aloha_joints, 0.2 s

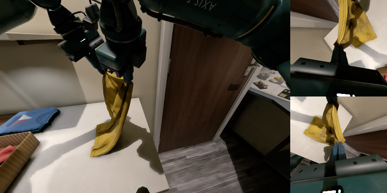R joints 123 9 -76 98 -87 100 28, 399 43 323, 52 6 -85, 76 -49 43, 3. L joints 118 43 -80 93 109 -92 -75, 480 150 324, 31 -30 -90, -68 59 -43, 3. Torso joints 256. Base. Head -1 31. Camera 119 -2 426, 85 -2 -52, -2 -100 0
[2.068, 0.747, -1.400, 1.619, 1.900, -1.606, -1.309, 0.02, 2.150, 0.164, -1.330, 1.703, -1.510, 1.747, 0.488, 0.03, 0.256, 0.000, 0.000, 0.000, -0.020, 0.548]

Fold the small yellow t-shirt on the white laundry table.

[2.110, 0.773, -1.381, 1.668, 1.881, -1.598, -1.183, 0.00, 2.170, 0.191, -1.306, 1.702, -1.520, 1.748, 0.358, 0.01, 0.256, 0.000, 0.000, 0.000, -0.020, 0.548]
